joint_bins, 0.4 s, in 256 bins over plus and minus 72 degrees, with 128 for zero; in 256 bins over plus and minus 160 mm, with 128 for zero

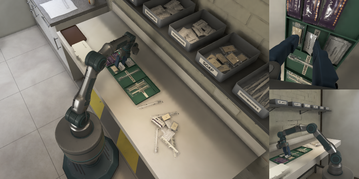R joints -24 34 75 7 85 111, 541 254 30, -28 1 -96, 96 2 -28, 46. Torso joints 18. Base. Camera -61 -843 1422, 32 49 -81, 84 -55 0

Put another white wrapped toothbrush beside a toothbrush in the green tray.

128 126 127 124 122 129 130 128 128 128 128
